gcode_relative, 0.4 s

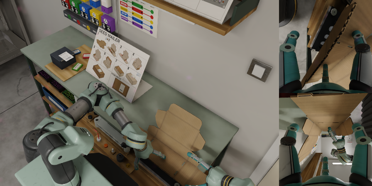R 486 -170 76, 4 87 -49, -86 28 43, 142, tips 0 -82 147, 71 41 147, -71 41 147. L 429 57 1, 32 0 -95, 48 86 16, 142, tips 0 82 147, 71 -41 147, -71 -41 147. Base. Camera -66 -347 1106, 51 47 -72, 68 -73 0

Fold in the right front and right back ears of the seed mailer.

T1 G91 G1 X-2.6 Y0.3 Z-0.5 A-0.1 B-0.1 C0.4 S142.1
T2 G91 G1 X0.0 Y0.0 Z0.0 A0.0 B0.0 C0.0 S133.0
